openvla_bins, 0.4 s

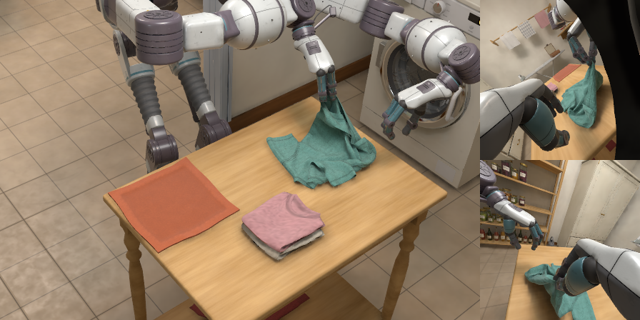R 249 -185 1907, 26 80 54, 13 53 -84, 0, tips 20 52 153, 30 63 155, 4 59 153. L 433 -83 1860, -26 79 56, 87 -6 49, 42, tips 22 -27 153, 30 -89 154, 6 -90 154. Base. Camera 2073, 3 -75 -66

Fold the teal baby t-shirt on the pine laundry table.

120 108 95 136 127 136 0 128 128 128 128 128 128 128 128 128 131 122 127 127 132 138 98 127 136 129 128 123 128 128 124 128 128 128 128
